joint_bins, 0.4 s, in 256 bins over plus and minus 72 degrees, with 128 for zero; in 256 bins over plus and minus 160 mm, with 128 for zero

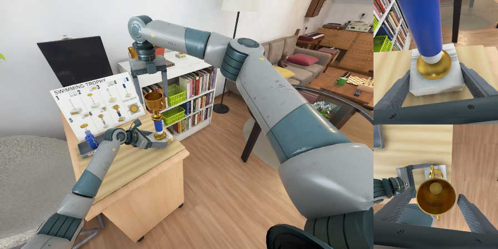R joints 101 17 -87 67 -82 99 -137, 721 -100 297, -1 0 -100, 14 -99 0, 102. L joints 41 8 -38 82 -125 65 -30, 717 -89 29, 30 -71 -64, -92 -39 0, 100. Torso joints 654. Camera 136 -31 637, 70 -27 -66, -36 -93 0

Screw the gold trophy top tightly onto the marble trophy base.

128 128 128 128 128 128 128 124 128 128 128 128 128 128 128 179 128
